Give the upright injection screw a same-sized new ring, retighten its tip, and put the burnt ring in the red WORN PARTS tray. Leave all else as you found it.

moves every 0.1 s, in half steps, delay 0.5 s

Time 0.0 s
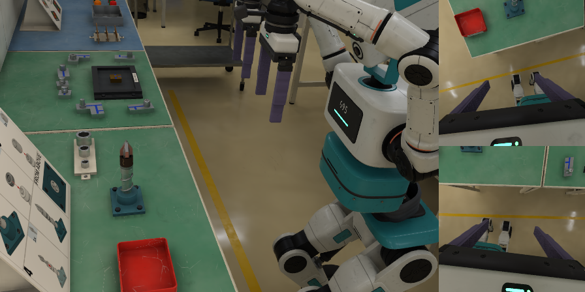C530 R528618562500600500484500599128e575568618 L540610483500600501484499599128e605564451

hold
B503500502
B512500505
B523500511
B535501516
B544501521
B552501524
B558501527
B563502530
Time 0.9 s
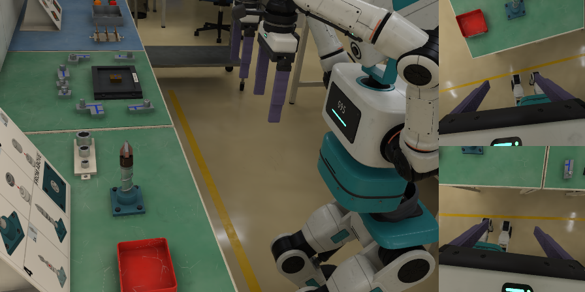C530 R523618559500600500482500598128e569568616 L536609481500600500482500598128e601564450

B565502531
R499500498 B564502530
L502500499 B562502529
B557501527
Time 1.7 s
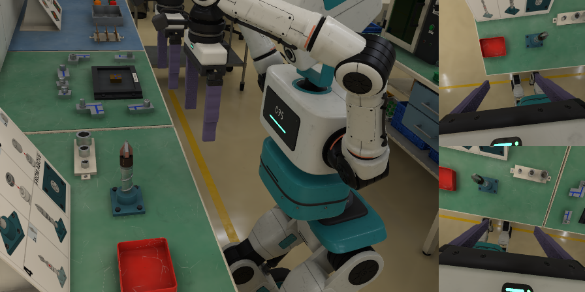C530 R472618528500600500466500594128e508568592 L498610453500600501466499594128e567564433

B511500505
hold
hold
hold
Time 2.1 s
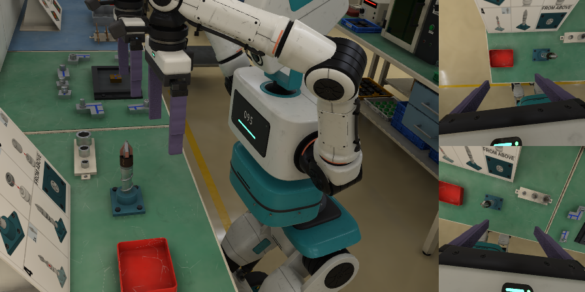C530 R452618513500600500460500592128e486568579 L483610439500600501460499592128e555564425

hold
hold
hold
R498500522500500500460e492510523 L490508523500502500460e484506498
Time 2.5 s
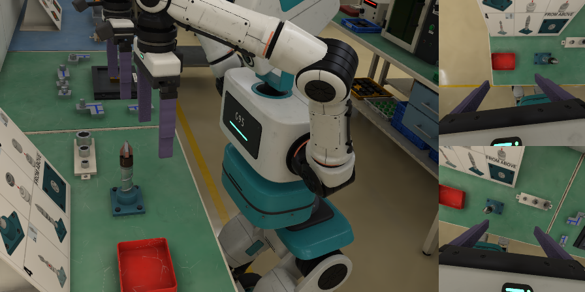C530 R451618512500600500459500591128e483568578 L483609439500600501460499591128e553564424

R493500550500500500460e486520548 L476520548500504500460e464514495
R488502575500500500460e491526566 L463528572500508500460e450516509
R489500588e490536575 L459532584500510500500e448510531
R491498598500500500460 L456534592500510500460e448506548
R487500599502500499460 L455536594500508500460e446508555
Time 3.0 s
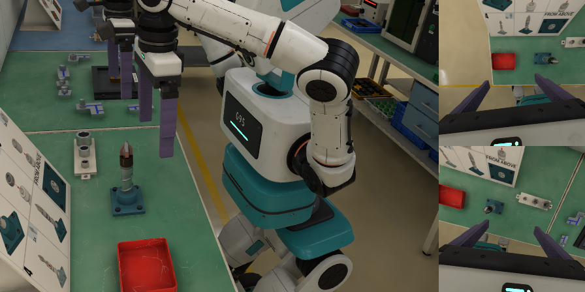C530 R451618512500600500459500591128e482568580 L482610439500600500460499591128e552564424

R488500597502500499475 L455538594500508500466e445512558
R489500588 L454538593501510502500e446516561
R491500572e499534543 L456540592501510502500e449520562
R493500550e494530528 L461544582501508502500e453524557
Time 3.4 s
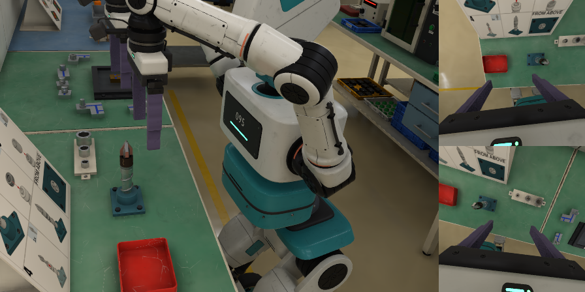C530 R449618529500600499459500591085e480576596 L474616455500600500465500594092e540567430

R497502525 L474550551501506502500e470520529
L489552521e488510502
R502498499 L497532503
L499510498
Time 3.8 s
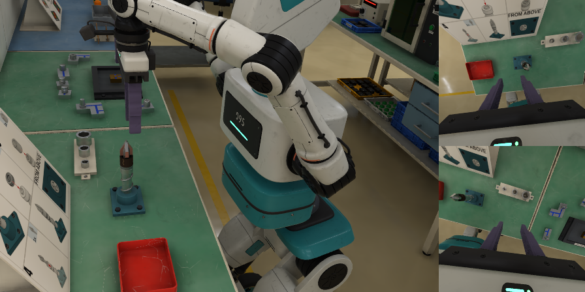C530 R446618549500600499459501591051e482583609 L464624476500600499472501596050e528570443

hold
hold
L500518500502498499494
L501540502502496499500
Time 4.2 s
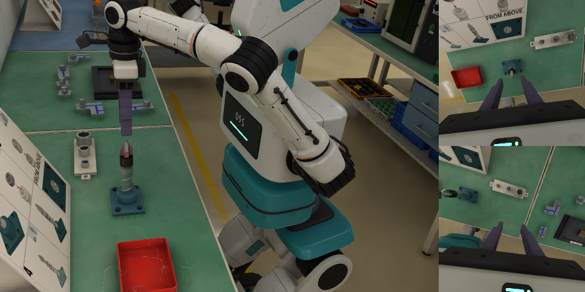C530 R445618554500600500459500591051e482585610 L459635485500600499475501597050e524573447

L502552499500496500500
L502552499500496500500
L502544499e497504497
L500534500
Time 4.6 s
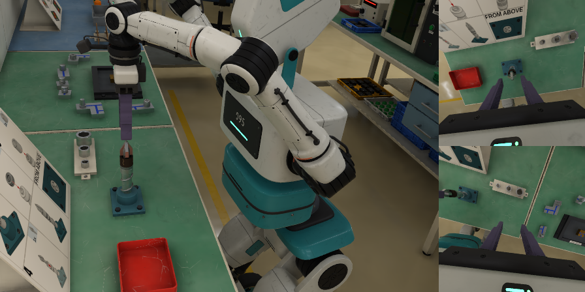C530 R445618554500600500459500591051e482585610 L459635485500600500475500597050e523573446

L500518500
L500506500
hold
L500500500500500500460
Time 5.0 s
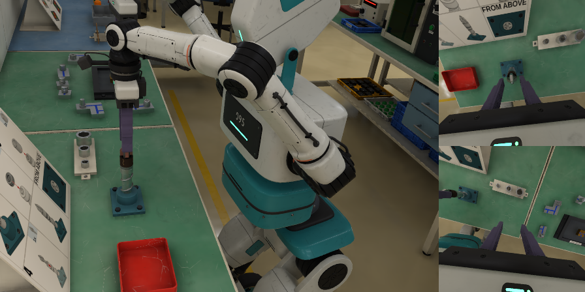C530 R445618554500600500459500591051e482585610 L460646485500600500472500596044e522575444

L500500500500500500460
L500500500500500500460
hold
L500500500500500500490
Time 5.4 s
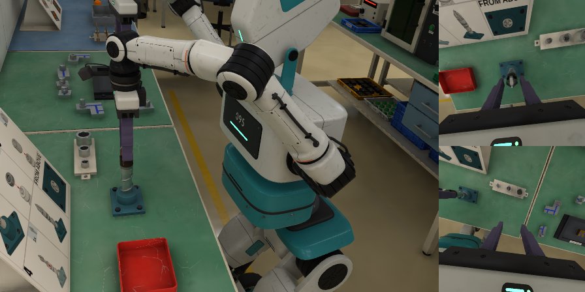C530 R445618554500600500459500591051e482585610 L460650485500600500472500596044e522575444

L500500500500500500490
L500500500500496500490
L500500500500474500500
L500500500500446500500
L500500500500418500500e512484525
L500500500500398500500e510488520
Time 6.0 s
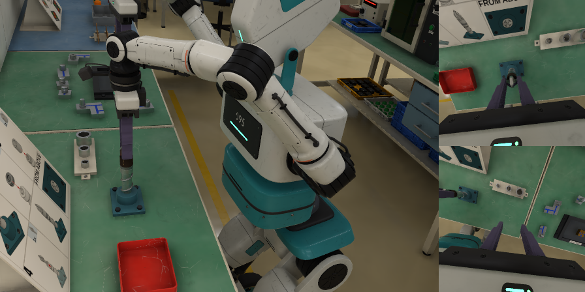C530 R445618554500600500459500591051e482585610 L460650485500600500472500596029e522575444

L500500500500390500500e503496507
L500500500500390500500e501498504
L500500500500390500500e500500500
L500500500500390500500e499502498
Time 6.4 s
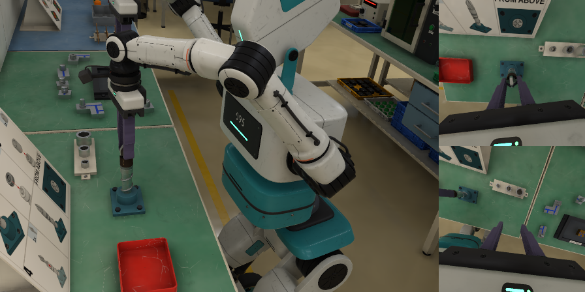C530 R445618554500600500459500591051e482585610 L460650485500600500439500580029e524573447

L500500500500390500500e499502496
L500500500500390500500e499500498
L500500500500390500500e501498502
L500500500500390500500e501498504
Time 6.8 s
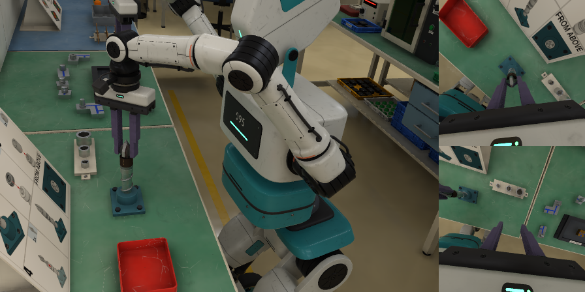C530 R445618554500600500459500591051e482585610 L460650485500600500400500508029e524573448

L500500500500390500500e500500500
L500500500500390500500e498500501
L500500500500390500500e497502497
L500500500500390500500e497502499
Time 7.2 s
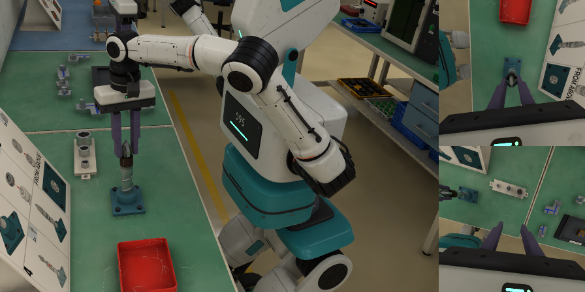C530 R445618554500600500459500591051e482585610 L460650485500600501427500432029e524573448

L500500500500390500500e499500503
L500500500500390500500e499500503
L500500500500390500500e498500501
L500500500499390498500e499500503
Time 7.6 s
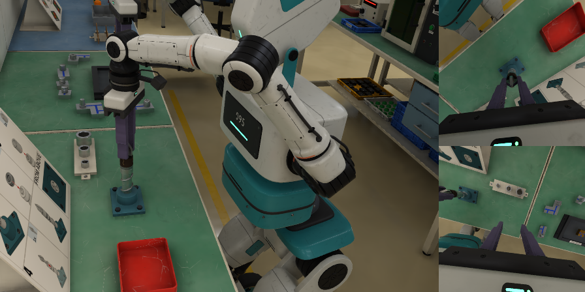C530 R445618554500600500459500591051e482585610 L460650485500600501501501400029e524573447

L500500500500390500500e500500504
L500500500500394500500e498502501
L500500500499412498500e499500503
L500500500500434500500e497502497
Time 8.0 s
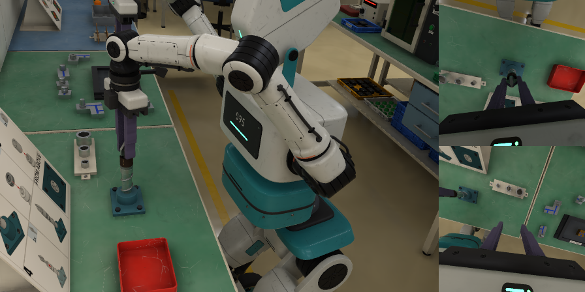C530 R445618554500600500459500591051e482585610 L460650485500600501575501434029e524573447

L500500500500462500500
hold
hold
L500500500500500500510
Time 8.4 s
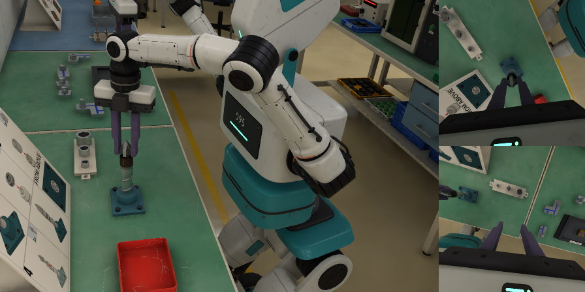C530 R445618554500600500459500591051e482585610 L460650485500600500600500510029e524572448

L500500500500500500509
hold
hold
L500500500499506498500
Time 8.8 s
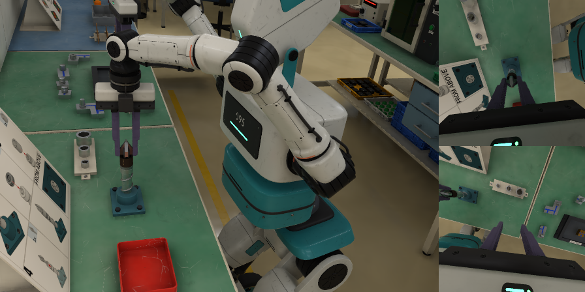C530 R445618554500600500459500591051e482585610 L460650485500600501598500521029e524573447

L500500500499530498500
L500500500500560500500
L500500500501586502500
L500500500500602500500
L500500500500608500500
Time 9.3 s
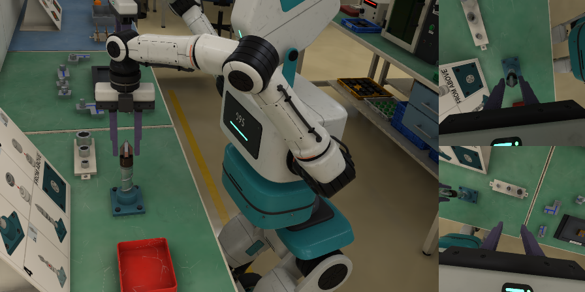C530 R445618554500600500459500591051e482585610 L460650485500600500598500520038e524573448

L500500500500608500500
L500500500500610500500
L500500500500610500500
L500500500502610499500
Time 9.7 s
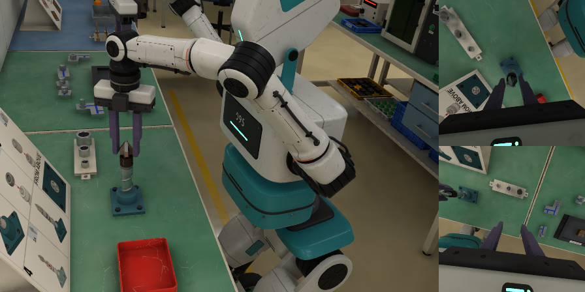C530 R445618554500600500459500591051e482585610 L460650485500600500595500470038e521576443

L500500500502610499500e486520486
L500500500500608500500
L501500502500608500500
L500502500500610500500
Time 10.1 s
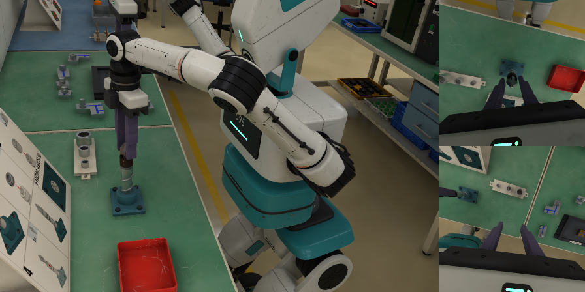C530 R445618554500600500459500591051e482585610 L460649485500600500542500409038e517582437

L498502501500610500500
L500500500500610500500
L500500500500610500500e490518495
L500500500500610500500
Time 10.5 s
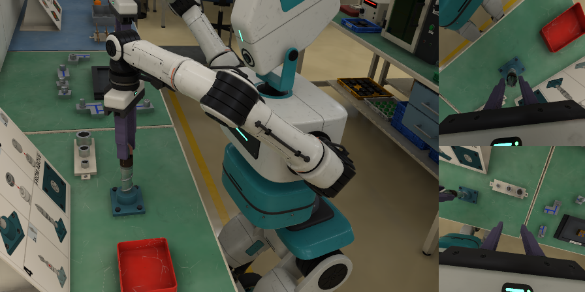C530 R445618554500600500459500591051e482585610 L460649485500600500461501408038e514587434

L500500500500610500500
L500500500500608500500
L500500500499608498500
L500500500499610498500
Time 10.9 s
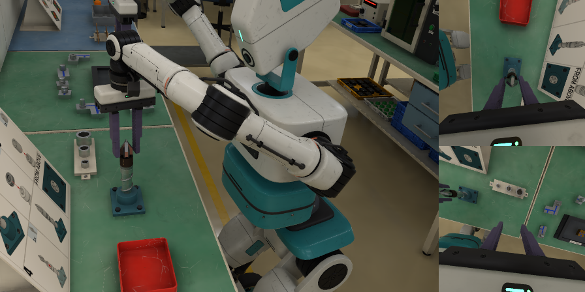C530 R445618554500600500460500591051e482585610 L460650485500600500403500477038e512592432

L500502500500608500500e493512498
L500502500500594500500
L500498500500574500500
L500500500500542500500
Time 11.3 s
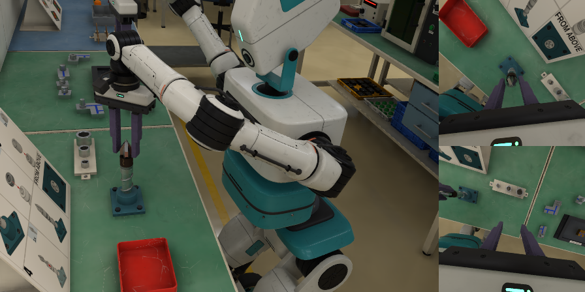C530 R445618554500600500459500591051e482585610 L460649485500600501412500547038e509597431

hold
hold
L500500500500500500462
hold
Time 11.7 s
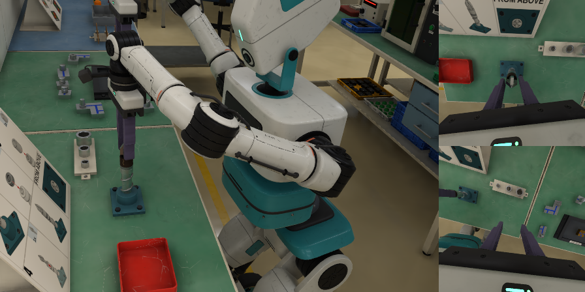C530 R445618554500600500459500591051e482585610 L460650485500600500468500595038e508600430

hold
hold
L501500502500494500500
L501500502500470500500
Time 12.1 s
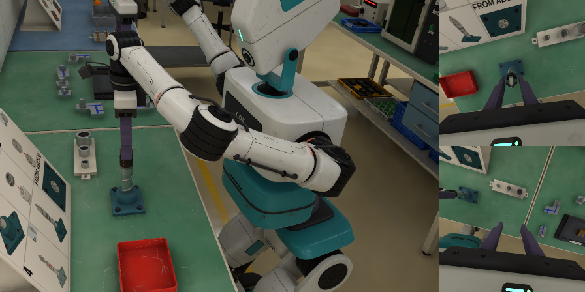C530 R445618554500600500459500591051e482585610 L460650485500600501480500598038e508600430

L501498502500440500500
L501498502500414500500
L501498502500398500500
L501498502500392500500
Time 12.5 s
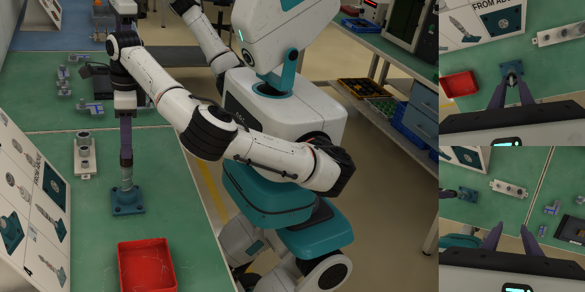C530 R445618554500600500459500591051e482585610 L460650485500600500478500598029e508600430

L501500502500390500500e511476506
L501500502500390500500
L501500502500390500500
L501500502500390500500
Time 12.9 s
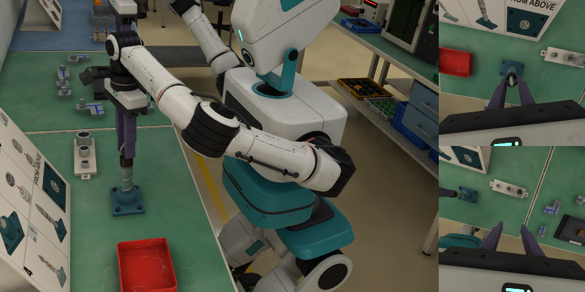C530 R445618554500600500459500591051e482585610 L460650485500600501420500560029e509598430

L501500502500390500500
L500500500500390500500e511472513
L500500500500392500500
L501500502500392500500
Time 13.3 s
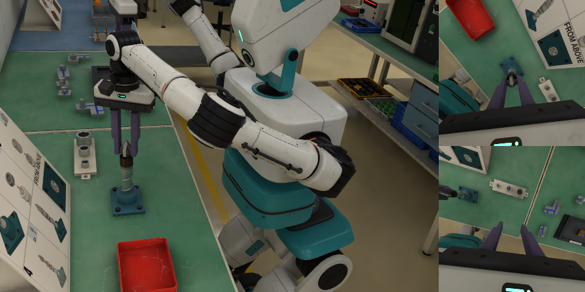C530 R445618554500600500459500591051e482585610 L460649485500600501402500481029e511593431

L501500502499390498500
L501500502499390498500
L500500500500390500500
L500500500500390500500e517472521
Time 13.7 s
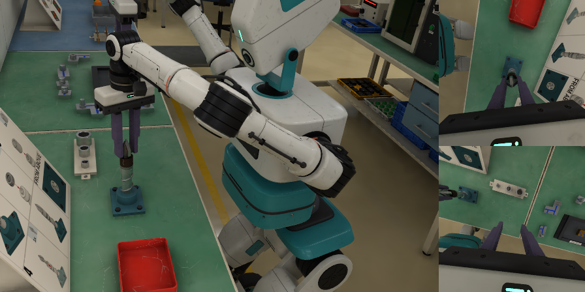C530 R445618554500600500459500591051e482585610 L460649485500600501447501415029e514588433

L500500500499390498500
L501500502499390498500
L500500500500390500500
L500500500500390500500
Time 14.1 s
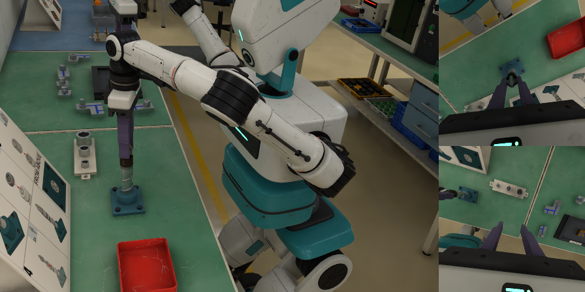C530 R445618554500600500459500591051e482585610 L460649485500600501518501402029e517583436

L500500500499394498500
L500500500499408498500
L500500500500426500500
L500500500500456500500
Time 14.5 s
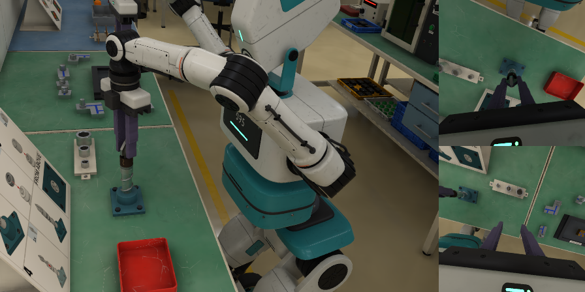C530 R445618554500600500459500591051e482585610 L460649485500600501585501447029e520578441

Le502494512
hold
hold
L500500500499500498510
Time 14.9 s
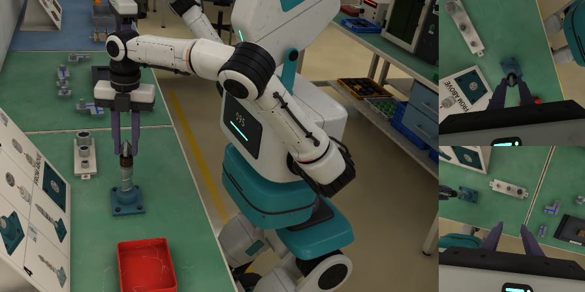C530 R445618554500600500459500591051e482585610 L460649485500600501599500514029e523574445

L500500500499500498509
hold
hold
L500500500500506500500
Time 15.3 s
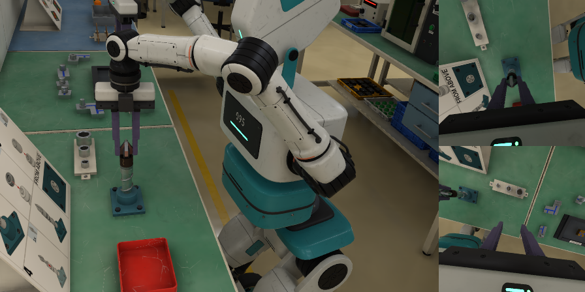C530 R445618554500600500459500591051e482585610 L460649485500600501598500521029e524573446

L500500500500530500500
L500500500500560500500
L500500500500586500500
L500500500500602500500
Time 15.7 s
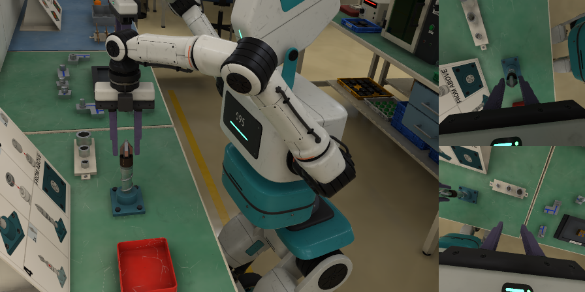C530 R445618554500600500459500591051e482585610 L460649485500600500598500521038e523573447

L500500500500608500500
L500500500500608500500
L500500500500610500500
L500500500500610500500e487520483
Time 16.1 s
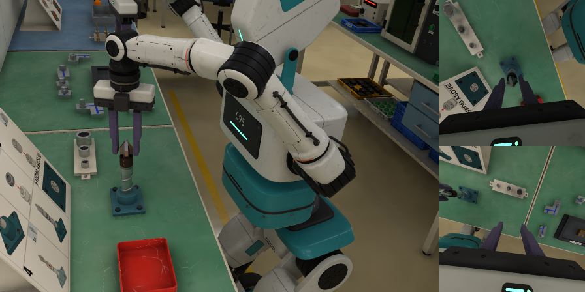C530 R445618554500600500459500591051e482585610 L460649485500600500598500479038e522576443

L500502500500610500500
L500500500500610500500
L500500500502608499500
L500500500500608500500
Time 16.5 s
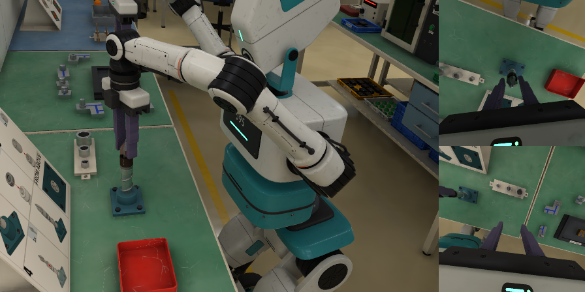C530 R445618554500600500459500591051e482585610 L460649485500600500551500414038e518581438

L500500500500610500500e488518492
L500500500500610500500
L500502500500610500500
L500502500499610498500
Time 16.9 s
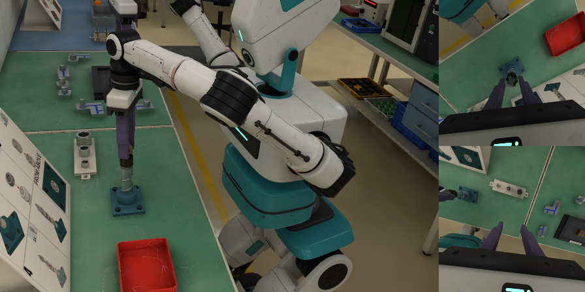C530 R445618554500600500459500591051e482585610 L460649485500600501471501404038e515586434

L500500500499610498500
L500500500500610500500
L500500500500608500500e494516496
L500500500500608500500
